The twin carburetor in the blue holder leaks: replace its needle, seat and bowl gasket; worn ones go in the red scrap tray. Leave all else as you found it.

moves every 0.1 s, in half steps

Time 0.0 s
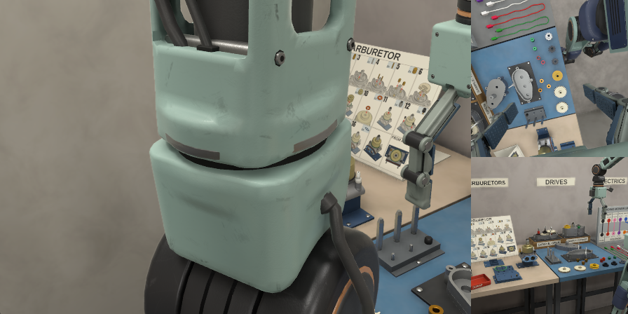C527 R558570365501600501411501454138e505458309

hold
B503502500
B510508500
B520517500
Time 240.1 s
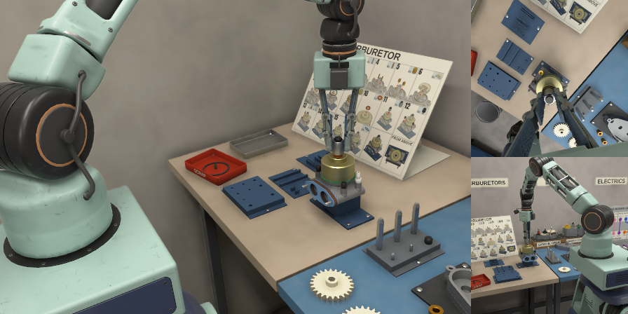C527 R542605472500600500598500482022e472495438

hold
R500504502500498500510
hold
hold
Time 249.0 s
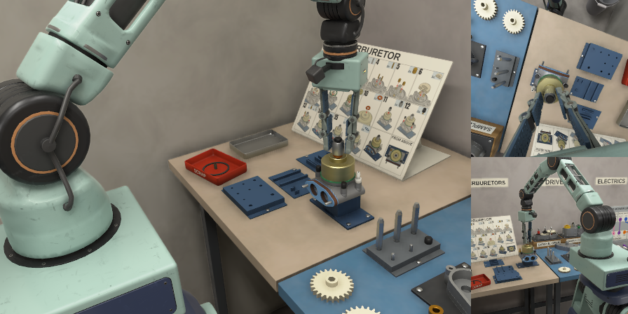C527 R542606471500600500408500539033e488491419

R498500500502394502500
R502500498502394502500
R502500498500396500500
R500500502500394500500e523508473
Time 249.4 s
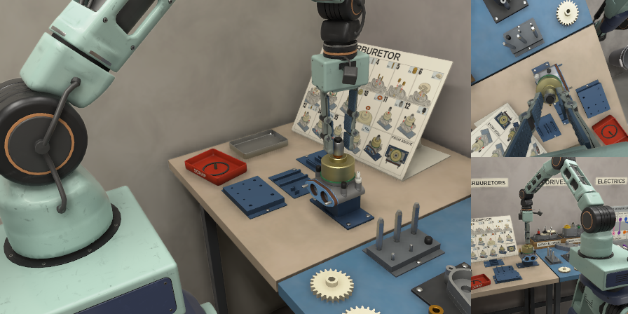C527 R542605471500600500408500461033e492491414

R498500502502396500500
R500500500502396502500
R500500500500394500500
R500500500500394500500
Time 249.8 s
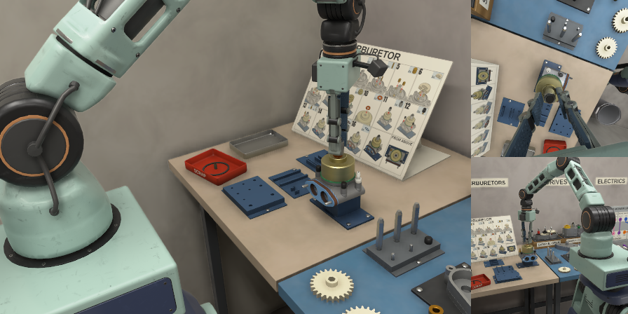C527 R542605471500600500463500407033e497493409

R500500500500396502500
R502500500502404502481
R500500500502438500500
hold
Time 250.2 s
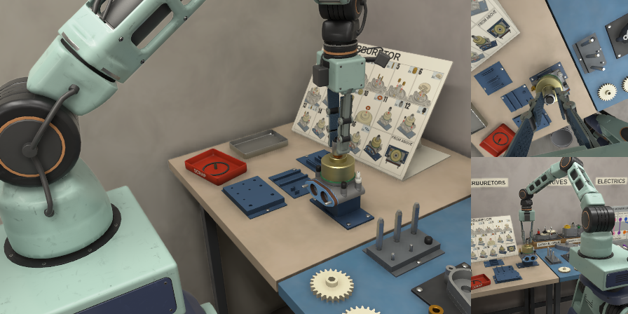C527 R542605471500600500528500404024e501495405

hold
hold
hold
R500500500500508500500
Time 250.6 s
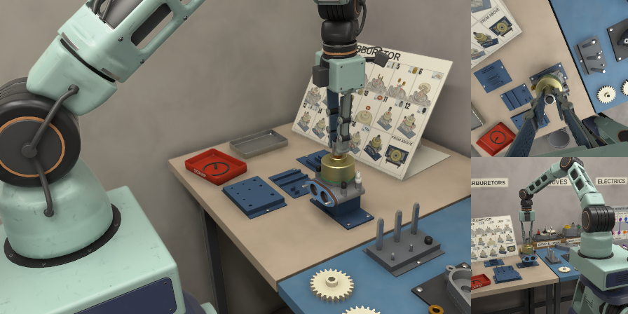C527 R542606471500600500529500404023e501495405

R500500500500544500500
R500500500498584500500
R498500500498602500500e484492520
R498500500498604500500
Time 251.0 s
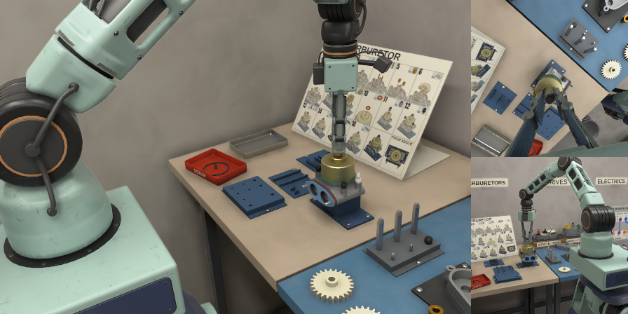C527 R542605471500600500478500403023e498494408

R498500500498606500500
R498500502498606500500
R498500502498606500500
R500500502498606500500
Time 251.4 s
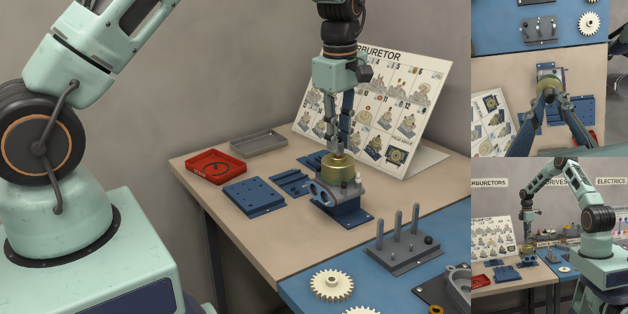C527 R542605471500600501414501448023e494491413

R500500502498606500500
R500500502498604500500
R500500502498606500500
R500500502498606500500e484500522
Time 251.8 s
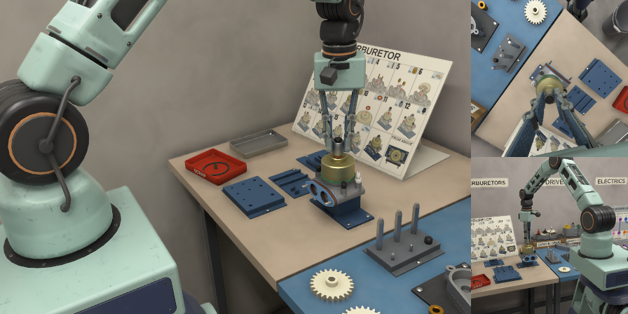C527 R542605471500600500403500525023e489490418

R500500502498606500500
R500500502500606500500
R500500502500604498500
R502500502498604498500
